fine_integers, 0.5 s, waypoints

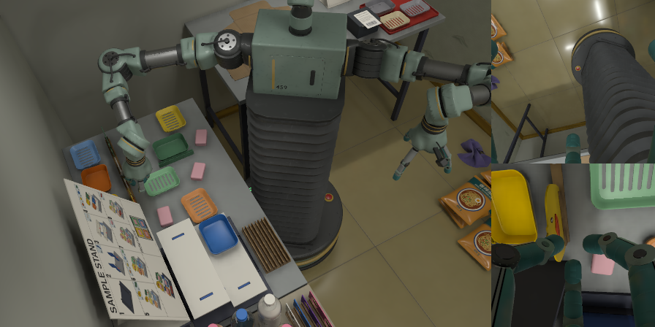R 367 -499 132, -1 -17 -99, 0 99 -17, 22, tips 0 -19 147, 17 10 146, -16 9 147. L 343 359 378, 0 0 -100, 72 -70 -1, 142, tips 0 82 147, 71 -41 147, -71 -41 147. Base. Camera 1134 36 1419, -57 -12 -82, -15 99 -4
36729,-49937,13223,53,-31230,2690,2190,0,-1877,14674,1669,993,14641,-1616,931,14703,34340,35892,37816,-28879,-12224,36,14210,0,8200,14657,7110,-4104,14652,-7109,-4102,14653,0,0,0

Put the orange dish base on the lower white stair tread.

27861,-66296,6162,7746,-30643,1708,2171,0,-1886,14674,1616,955,14719,-1636,934,14707,34371,35851,37818,-28877,-12224,43,14210,0,8202,14656,7110,-4105,14652,-7111,-4103,14652,1,-5,1
